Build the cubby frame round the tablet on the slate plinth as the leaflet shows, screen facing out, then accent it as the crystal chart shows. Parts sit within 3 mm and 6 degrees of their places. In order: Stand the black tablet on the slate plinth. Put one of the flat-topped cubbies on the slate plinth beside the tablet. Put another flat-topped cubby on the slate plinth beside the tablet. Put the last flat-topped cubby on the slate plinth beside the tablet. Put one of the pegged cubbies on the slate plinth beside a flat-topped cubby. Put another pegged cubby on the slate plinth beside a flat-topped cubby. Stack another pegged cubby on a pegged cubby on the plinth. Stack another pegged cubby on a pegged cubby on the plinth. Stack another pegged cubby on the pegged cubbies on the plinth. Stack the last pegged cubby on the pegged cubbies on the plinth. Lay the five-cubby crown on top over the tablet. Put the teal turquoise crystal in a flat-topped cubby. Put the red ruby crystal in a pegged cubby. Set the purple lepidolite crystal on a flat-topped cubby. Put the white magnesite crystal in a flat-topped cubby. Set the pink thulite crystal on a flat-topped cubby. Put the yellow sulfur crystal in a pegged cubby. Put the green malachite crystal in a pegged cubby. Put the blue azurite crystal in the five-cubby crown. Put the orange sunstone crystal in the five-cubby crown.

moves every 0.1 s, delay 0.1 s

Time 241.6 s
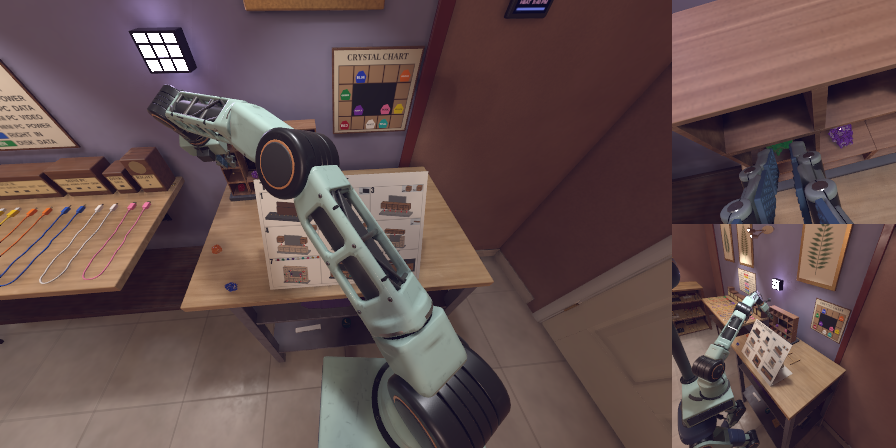C548 R410605410492582557599500514014e487547319

R498500504
R499500503
R500500500
R502497491
R503492482500500500506e513480495
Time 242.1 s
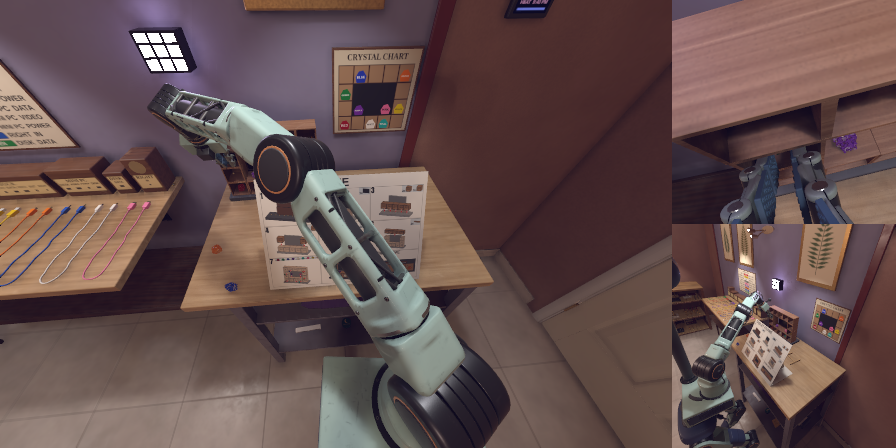C549 R410605410492582557599500514014e487546318

R504483477
R504477478499500500524
R503470483
R501467488500500500522
R500472492
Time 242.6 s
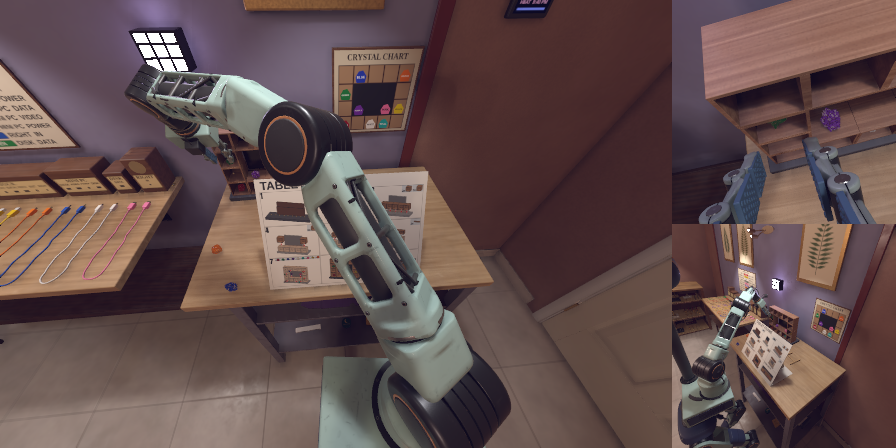C548 R412593401492582557599500514041e492537314

R501479495
R501490497
R500497499
hold
hold
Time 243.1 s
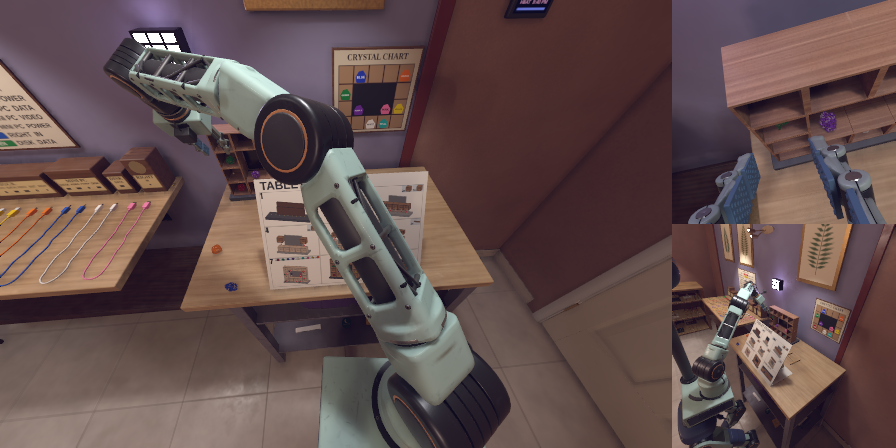C549 R412585399492582557599500514048e492534312

R495508502504500500496
R489517504508500501489
R484525506511501501500
R483527508514501502492
R482528507514500502500e488507496
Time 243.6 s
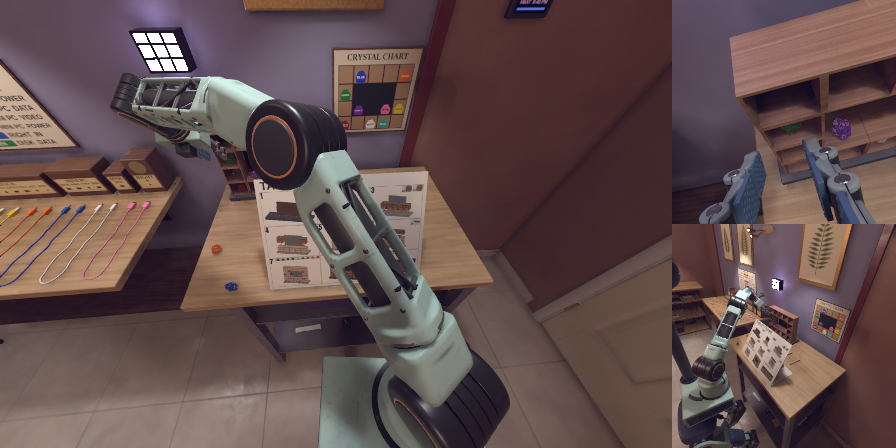C549 R406595401491572569599500513032e488535310

R484525506512500502500
R488520505509500502500
R492511503507500501500
R497505502
hold
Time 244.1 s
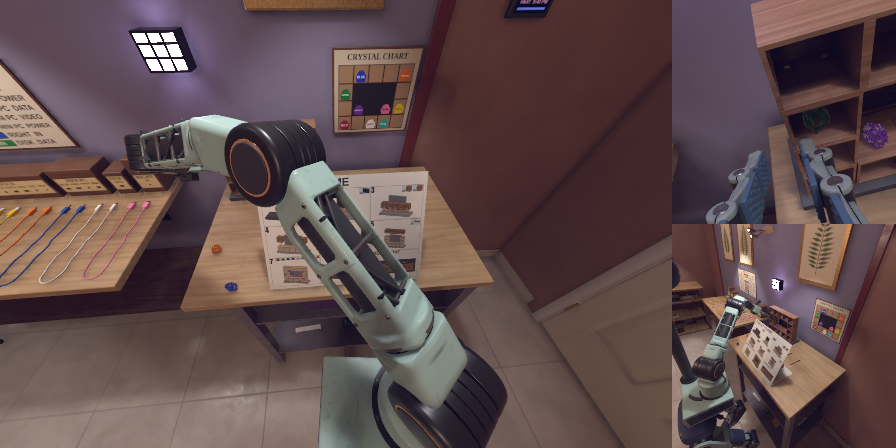C548 R400604403490560579599500513030e483539308

hold
hold
R499502505
R499503511500499500500
R499504515
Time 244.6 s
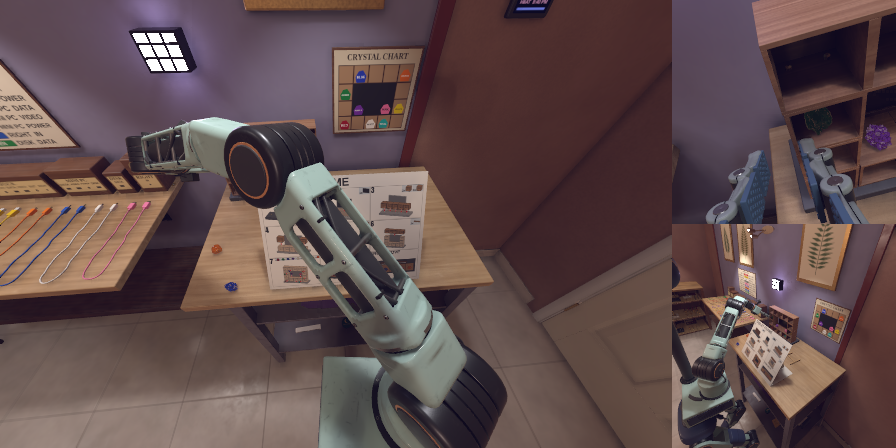C549 R400604406489560579599500513030e483540310

R498503515
R497502513
R498501511
R499499510
R499500507
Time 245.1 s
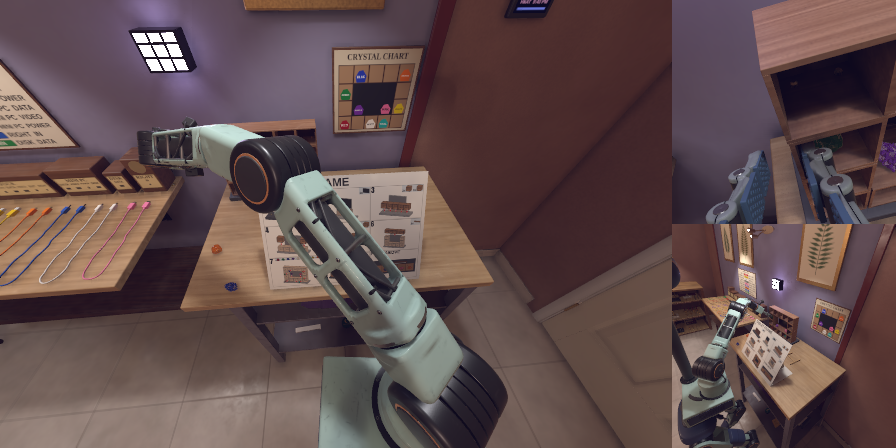C548 R399605413489560579599500514030e481546313

R500500504
R501500501
R503500500
R503500500
R503499500
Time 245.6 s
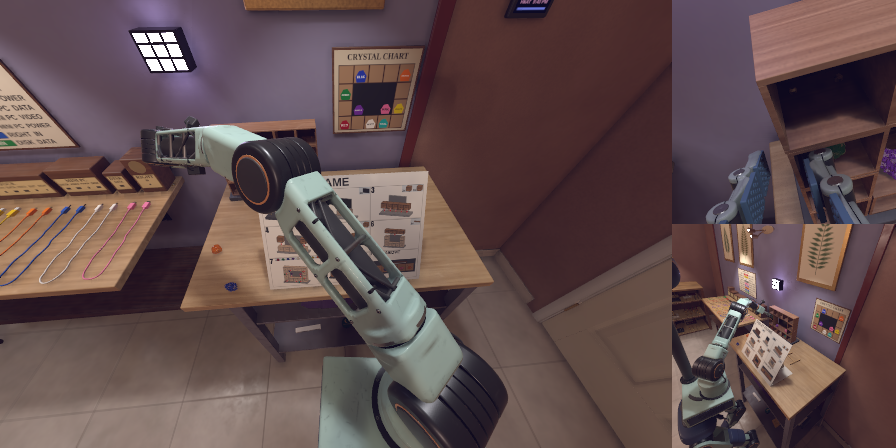C549 R400605414489560579599500514030e481546313

R502499499
R500499496
R499499492
R500498485
R502497480
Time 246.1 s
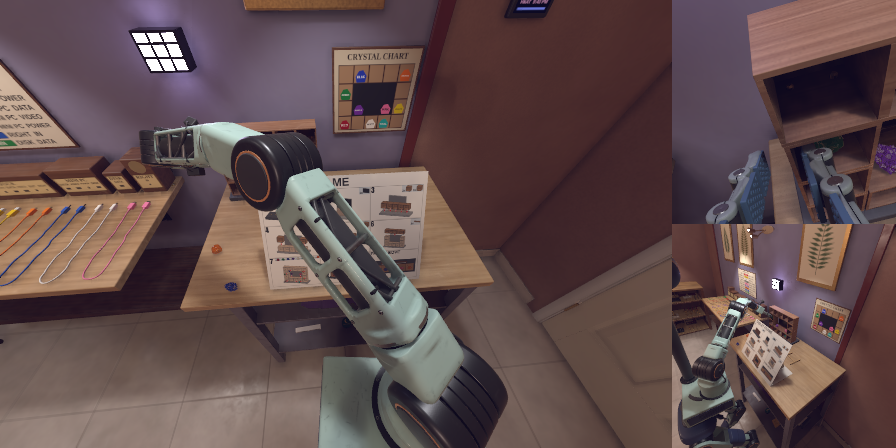C549 R400605411489560579599500514030e482544312

R506495479497500500500
R512494481493500499500
R521490488488501498500
R526485493484501498511
R521475494487500498500
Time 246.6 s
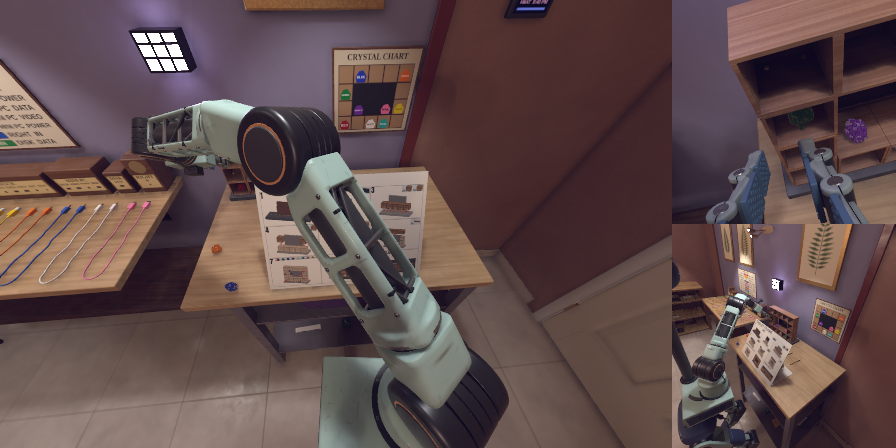C548 R409600402491572569599500513031e490534310

R512466492492499499518
R505467491
R503474494
R500487497
R499495499
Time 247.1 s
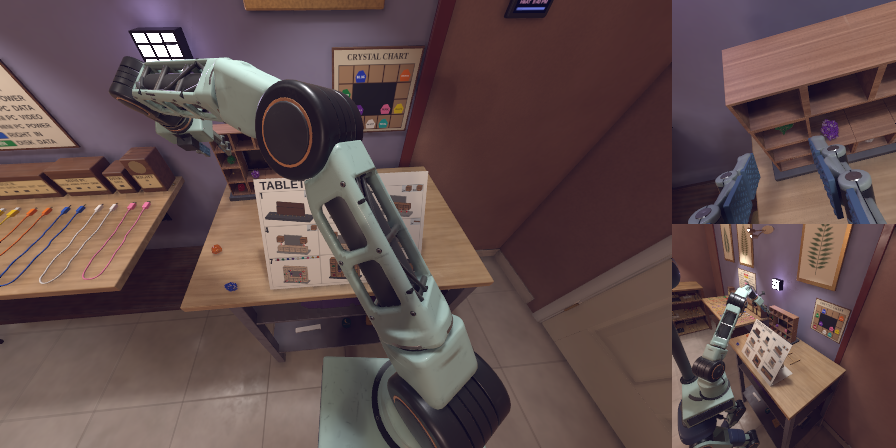C548 R412585398491577564599500514048e494530309

hold
hold
R501500498504496494496e500499500
R502500496508492488500
R502502494511488483500
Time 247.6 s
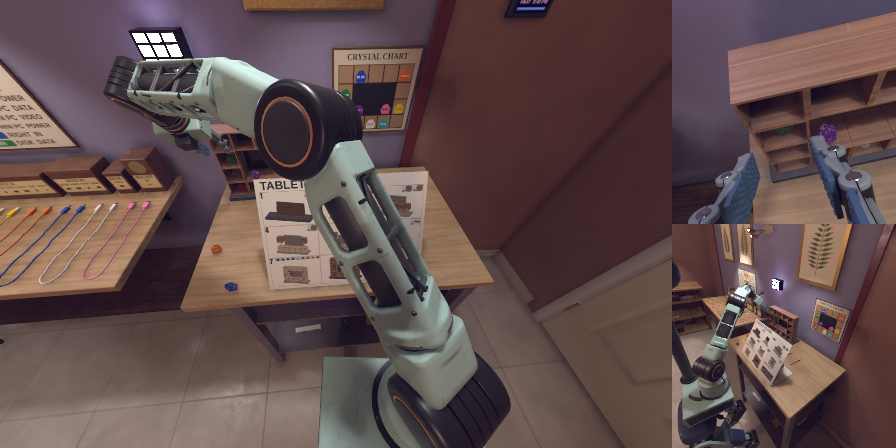C549 R413585397494573568598491519045e494529308

R501504494513485479500
R502506497514483477500
R501507500514483476496
R501508502514483475500
R500509504513484475500
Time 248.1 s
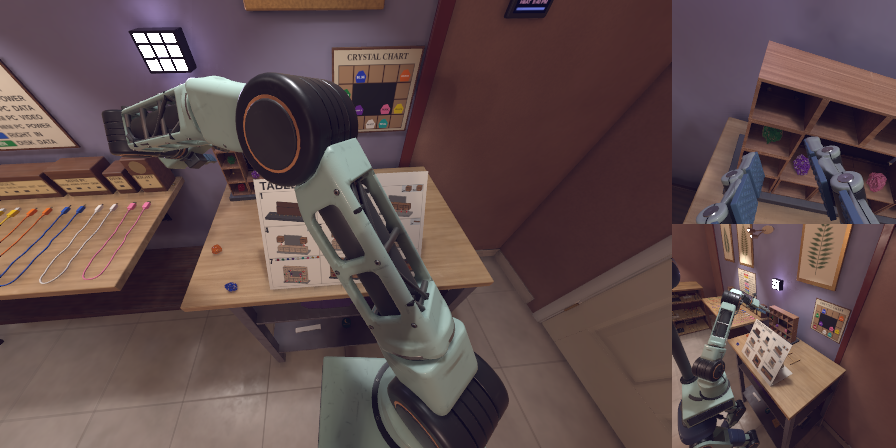C548 R413589396498555583574445538040e492526302

R500508506513484474500
R499507508513484474496
R499507508513484474500
R499507509512485474500
R499506510511486476500
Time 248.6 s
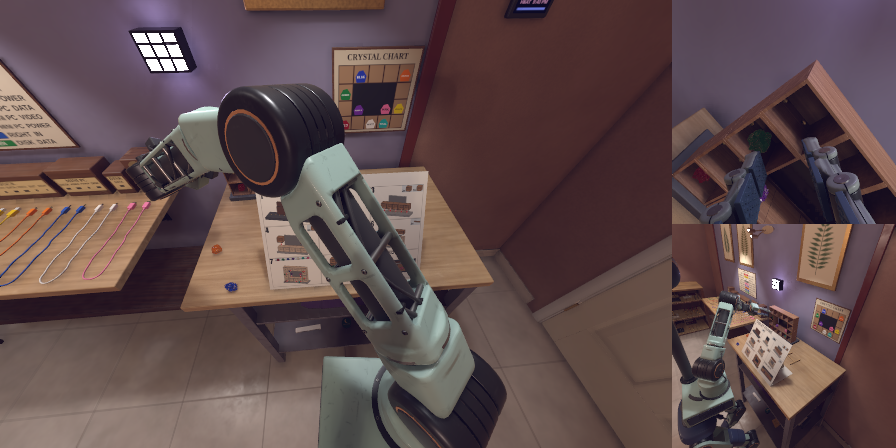C548 R413593400493535593525410536036e488528301

R499505510510488479500
R499504508507492485500
R498503505505495491500
R500501503503497495500
hold
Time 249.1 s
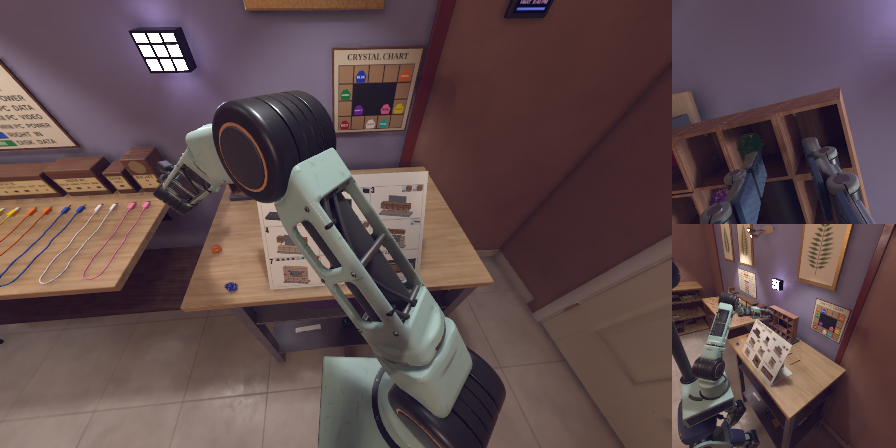C549 R412595404487526596496403525036e486529301

R500500500
hold
hold
hold
R500500506
R499501513
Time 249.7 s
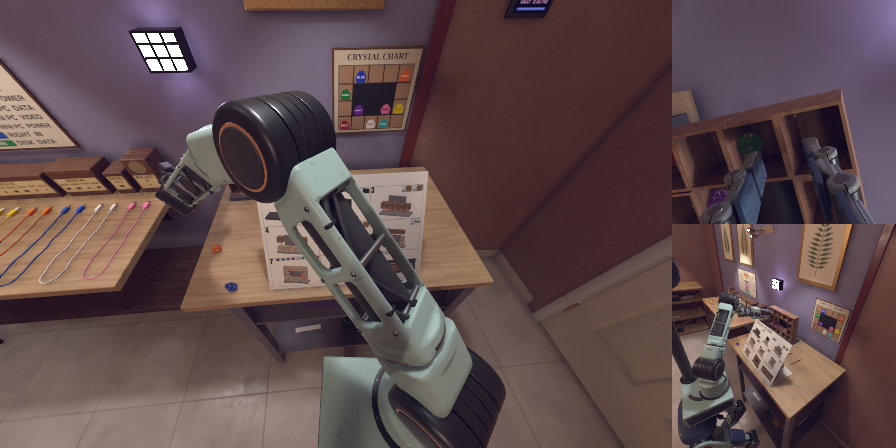C548 R412595404487526596496403525036e486530302

R498502518e500509511
R497501518
R498501517
R498500516
R498501514
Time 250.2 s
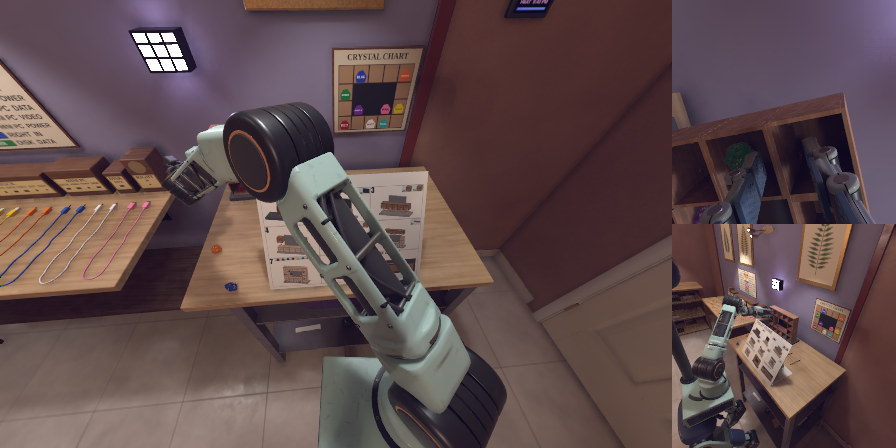C548 R411595413487526596496403526036e485535307

R498501511
R499501508
R499501507
R499501505
R499501504
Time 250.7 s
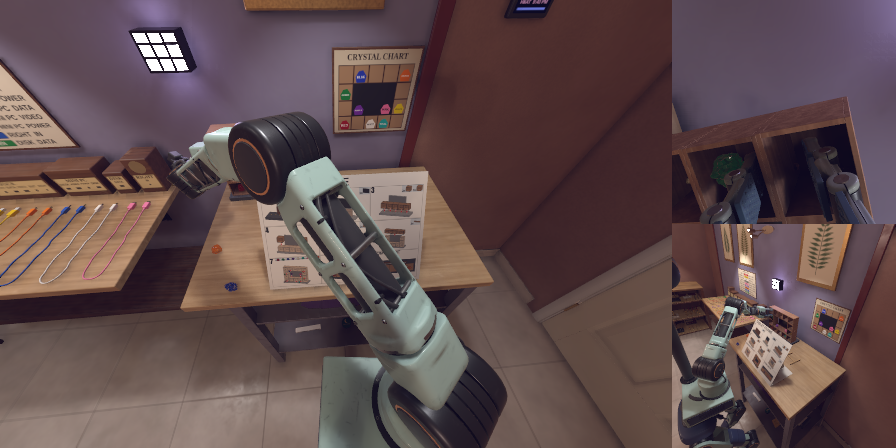C549 R410596419487526596496403526036e485538309

R500501502
R500502501
R500502500
hold
hold
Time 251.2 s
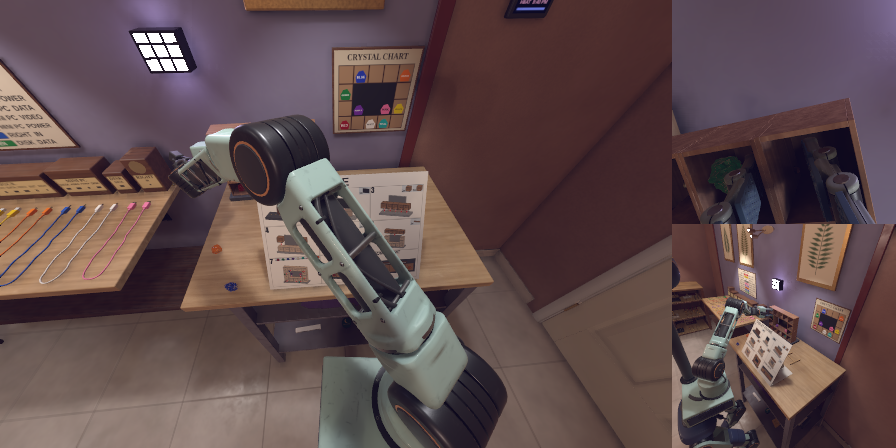C548 R410596419487526596496403525036e484538309

hold
R500502499
hold
R499501498
hold
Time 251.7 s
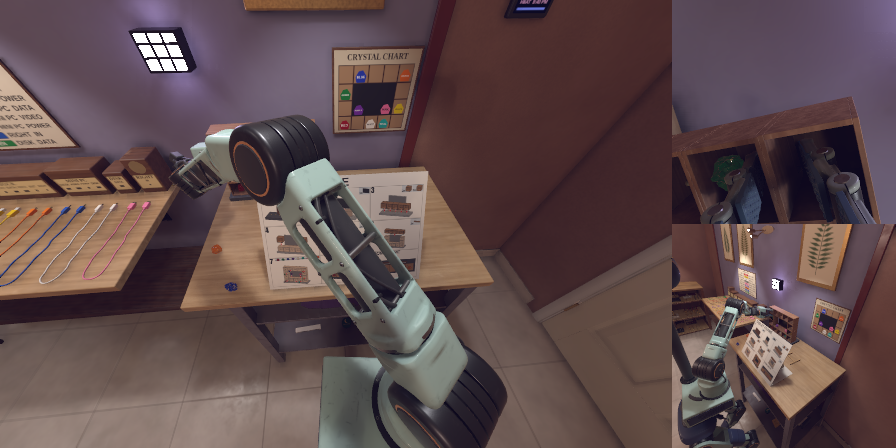C548 R410597419487526596496403525036e484538309

R499500498
R499500498
hold
hold
hold
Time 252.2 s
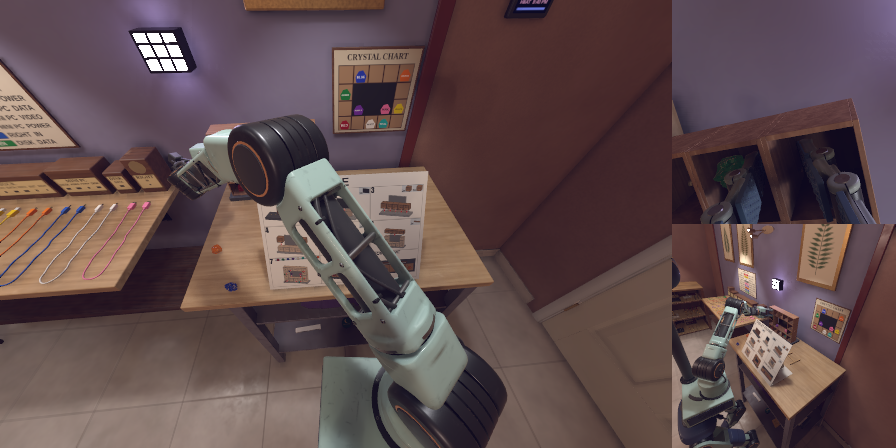C548 R410597418487526596496403525036e484538309

hold
R501501500
hold
hold
R500499499
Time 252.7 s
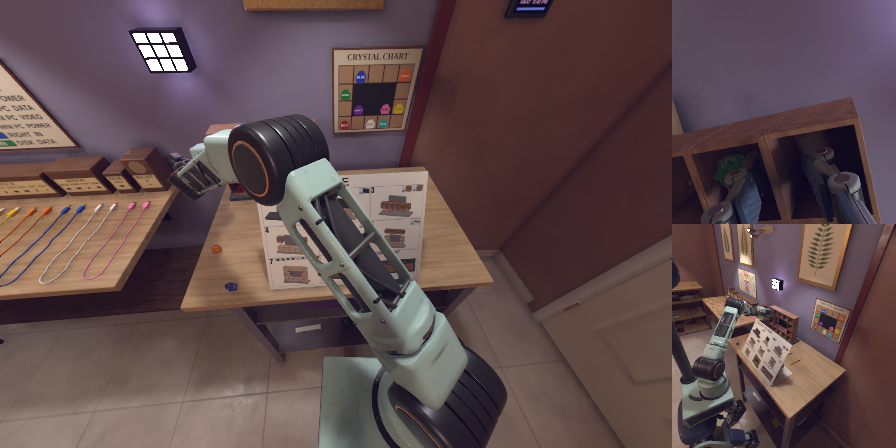C548 R410597418487526596496403525036e484538309

R500497499
R500496497
R500497494
R501497488
R502497483
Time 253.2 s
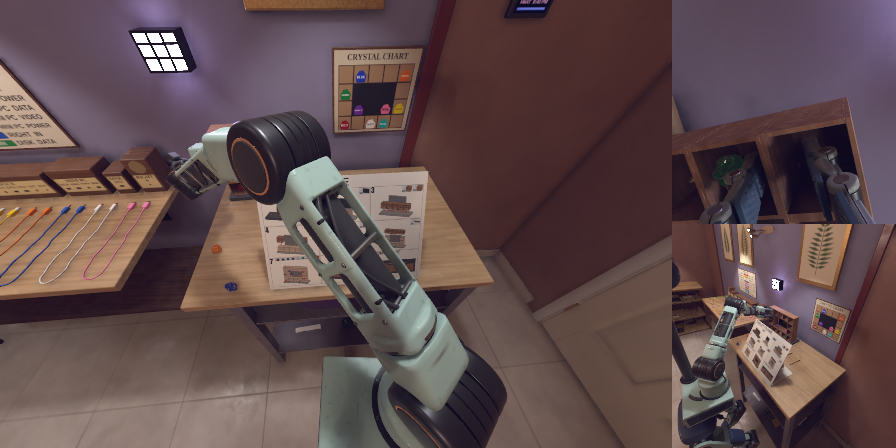C549 R410596415487526596496403526036e485535307

R503498478
R504498477
R504499480
R503499485
R501500492
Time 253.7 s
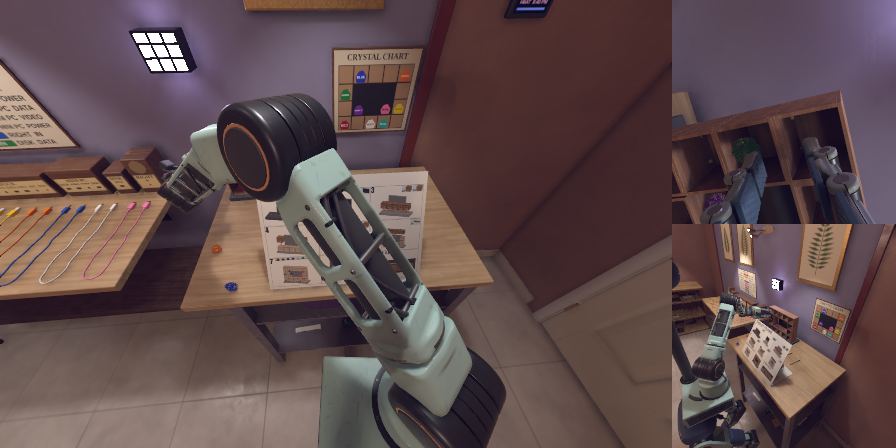C549 R412595404486526596496403525036e487530302

hold
hold
hold
R501498488497505502500
R503497476495511503500
R503496467492518505500
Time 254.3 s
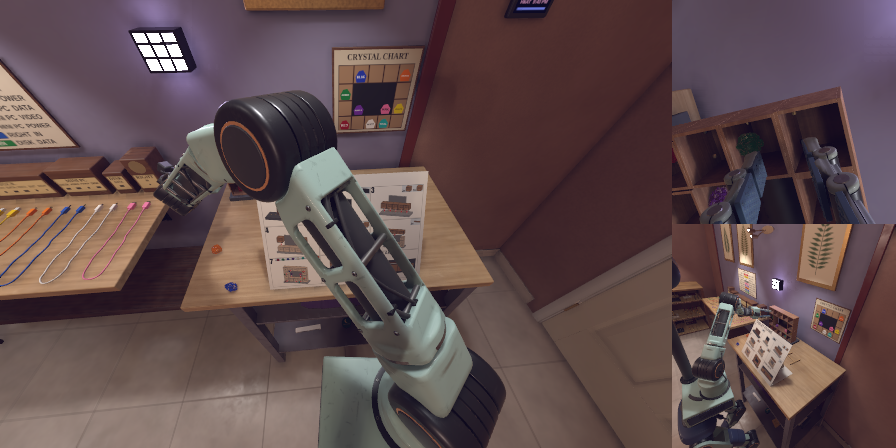C549 R412594400491528596499404528036e486529299

R504499465489524508500
R504502463488527510500
R504504463489529511507
R503505463490530512500
R503507462490531514500
